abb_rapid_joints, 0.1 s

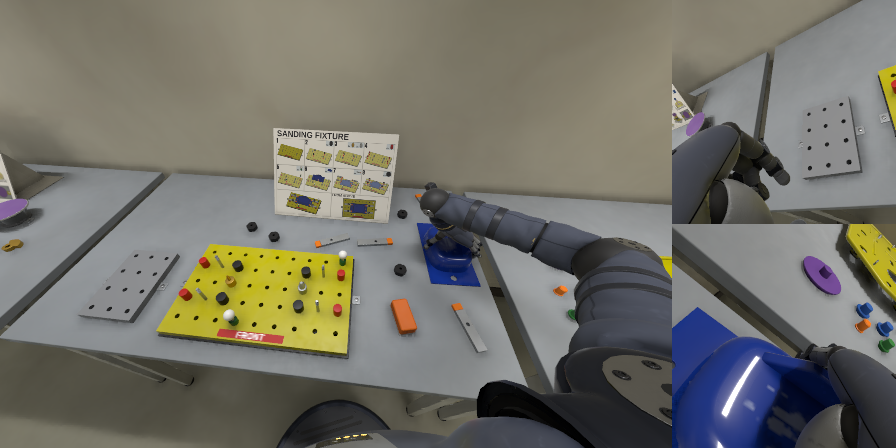R joints 54 60 -70 92 47 -106 137, 477 -467 27, 1 0 -100, -30 -95 -1, 96, tips 15 -20 119, 21 115 118, 4 115 119, -12 113 118, -28 116 94. L joints 85 111 -64 125 91 -72 21, 361 469 303, 0 0 -100, -100 -9 0, 20, tips 15 -23 124, 15 -71 125, 6 -43 74, -10 -40 66, -21 -39 60. Torso joints 737. Base. Head -14 46. Camera 128 -19 599, 67 -16 -72, -24 -97 0
T_ROB_R: MoveAbsJ [54.2,59.8,-69.9,91.7,47.4,-106.5,136.7], vmax, fine, tool0;
T_ROB_R: g_MoveTo 96.0;
T_ROB_R: Set_thumb [14.9,-19.7,118.5];
T_ROB_R: Set_index [20.9,115.1,118.2];
T_ROB_R: Set_middle [4.2,115.4,118.9];
T_ROB_R: Set_ring [-12.2,113.2,118.4];
T_ROB_R: Set_little [-28.3,115.7,93.6];
T_ROB_L: MoveAbsJ [85.2,111.5,-63.7,125.1,91.3,-72.2,21.4], vmax, fine, tool0;
T_ROB_L: g_MoveTo 19.7;
T_ROB_L: Set_thumb [14.5,-22.7,124.0];
T_ROB_L: Set_index [15.3,-71.3,125.4];
T_ROB_L: Set_middle [6.2,-43.5,74.1];
T_ROB_L: Set_ring [-10.0,-39.8,65.8];
T_ROB_L: Set_little [-21.3,-39.0,59.7];
Set_torso [736.8];
Set_base [0.0,0.0,0.0];
Set_head [-13.7,46.1];

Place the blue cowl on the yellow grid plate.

T_ROB_R: MoveAbsJ [54.3,59.9,-69.8,91.8,47.5,-106.6,136.8], vmax, fine, tool0;
T_ROB_R: Set_thumb [15.4,0.7,123.7];
T_ROB_R: Set_index [20.0,104.6,122.4];
T_ROB_R: Set_middle [4.2,110.8,120.2];
T_ROB_R: Set_ring [-12.2,109.0,119.5];
T_ROB_R: Set_little [-27.8,115.1,94.3];
T_ROB_L: g_MoveTo 19.6;
T_ROB_L: Set_thumb [14.7,-22.7,124.0];
T_ROB_L: Set_index [15.2,-71.0,125.3];
T_ROB_L: Set_middle [6.1,-43.6,74.3];
T_ROB_L: Set_little [-21.0,-38.9,59.7];
Set_head [-13.6,46.1];
